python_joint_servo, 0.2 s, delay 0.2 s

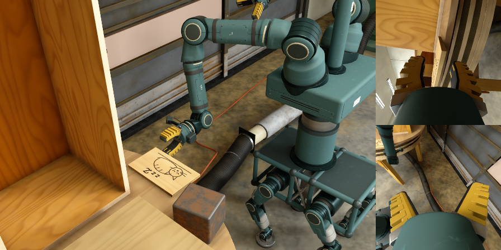R joints -2 22 -11 131 85 41 15, 490 -86 285, 38 78 -50, 92 -32 21, 87. L joints 19 78 -33 108 63 -79 108, 328 581 16, -1 100 -6, 1 -6 -100, 49. Torso joints 103. Camera -557 1348 923, 58 -58 -58, -73 -69 -4
right.servo_j([-0.038, 0.384, -0.188, 2.284, 1.490, 0.714, 0.265])
right.gripper.move(0.087)
left.servo_j([0.331, 1.363, -0.583, 1.880, 1.108, -1.375, 1.885])
left.gripper.move(0.049)
torso.move(0.103)

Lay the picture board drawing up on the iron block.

right.servo_j([-0.037, 0.385, -0.188, 2.283, 1.490, 0.715, 0.265])
left.servo_j([0.345, 1.422, -0.588, 1.825, 1.135, -1.422, 1.887])
left.gripper.move(0.048)
